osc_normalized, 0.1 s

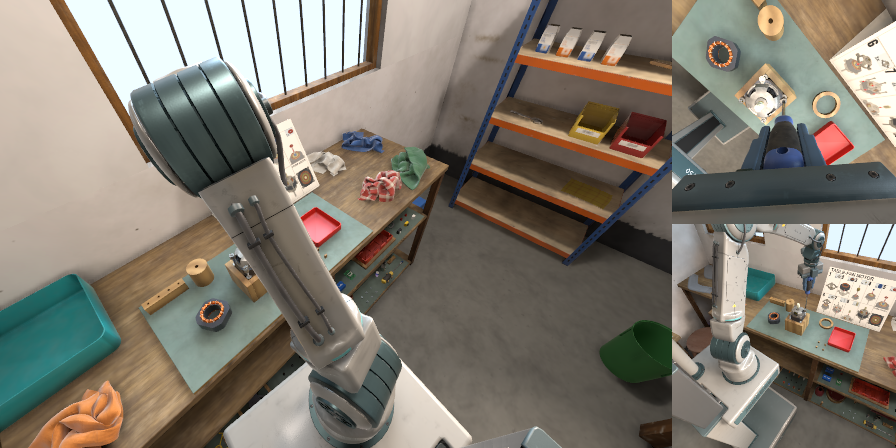R 551 -36 303, 0 1 -100, 87 -49 -1, 31. Base. Camera -15 100 780, 53 -43 -73, -63 -77 0

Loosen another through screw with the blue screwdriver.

[0.000, 0.000, 0.000, 0.000, 0.001, -0.262, 1.00, 0.000, 0.000, 0.000]
